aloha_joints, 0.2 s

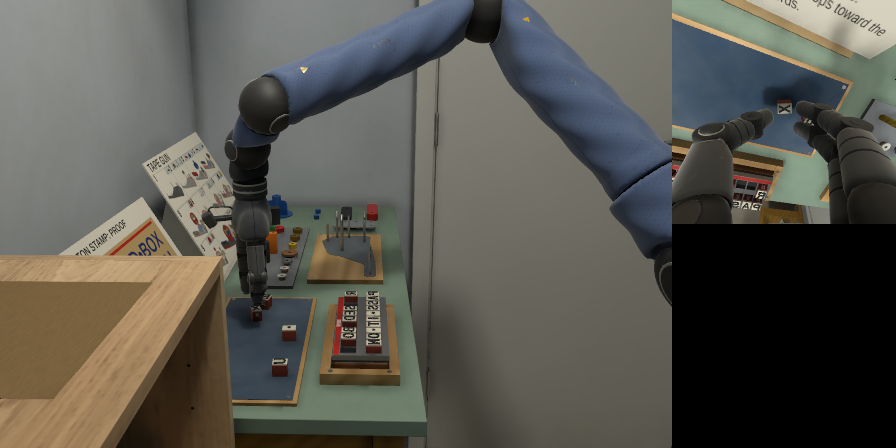R joints -18 136 -1 98 -61 36 -147, 651 -690 71, -1 -6 -100, -13 -99 6, 27, tips 0 -25 176, 15 24 178, -15 24 178. Torso joints 382. Base. Camera 875 383 523, -32 -90 -29, -94 34 -1
[-0.308, 2.372, -0.011, 1.709, -1.069, 0.635, -2.571, 0.17, 0.000, -0.025, 0.176, 0.015, 0.024, 0.178, -0.015, 0.024, 0.178, 0.382, 0.000, 0.000, 0.000]

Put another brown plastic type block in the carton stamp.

[-0.299, 2.367, -0.023, 1.724, -1.046, 0.617, -2.635, 0.18, 0.000, -0.025, 0.176, 0.015, 0.024, 0.178, -0.015, 0.024, 0.178, 0.382, 0.000, 0.000, 0.000]
